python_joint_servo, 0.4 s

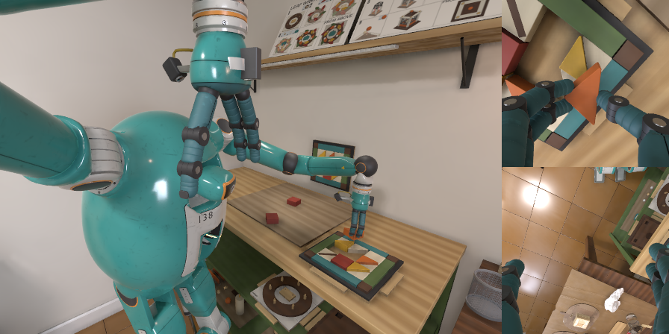R joints 121 84 -71 112 127 -109 -28, 327 -250 451, 0 0 -100, 0 100 0, 126, tips 0 -75 146, 12 74 147, -12 74 147. L joints 52 48 -28 79 -118 103 121, 517 320 81, -3 -3 -100, -9 100 -3, 22, tips 0 20 145, 12 -20 146, -12 -20 146. Torso joints 482. Base. Camera 472 -506 534, -38 88 -28, 92 39 0
right.servo_j([2.120, 1.470, -1.231, 1.950, 2.221, -1.896, -0.496])
right.gripper.move(0.126)
right.move_thumb(0.000, -0.075, 0.146)
right.move_index(0.012, 0.074, 0.147)
right.move_middle(-0.012, 0.074, 0.147)
left.servo_j([0.911, 0.830, -0.489, 1.381, -2.066, 1.795, 2.114])
left.gripper.move(0.022)
left.move_thumb(0.000, 0.020, 0.145)
left.move_index(0.012, -0.020, 0.146)
left.move_middle(-0.012, -0.020, 0.146)
torso.move(0.482)
base.move(0.000, 0.000, 0.000)

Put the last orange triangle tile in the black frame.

left.servo_j([0.979, 0.717, -0.513, 1.302, -2.129, 1.796, 2.359])
left.gripper.move(0.008)
left.move_thumb(0.000, 0.010, 0.142)
left.move_index(0.012, -0.012, 0.143)
left.move_middle(-0.012, -0.012, 0.144)
